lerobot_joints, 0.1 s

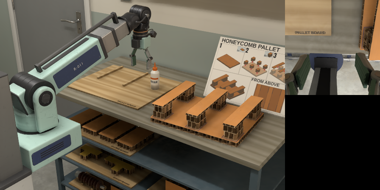R joints 7 108 54 54 0 -108 -11, 585 -61 214, 0 0 -100, 8 -100 0, 70. Torso joints 622. Camera -731 -1151 843, 70 58 -41, 63 -78 -2
{"j1.pos": 6.5, "j2.pos": 108.3, "j3.pos": 53.8, "j4.pos": 53.8, "j5.pos": 0.0, "j6.pos": -108.3, "j7.pos": -10.9, "grip.pos": 73, "t1.pos": 622.5}

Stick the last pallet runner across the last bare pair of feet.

{"done": true}
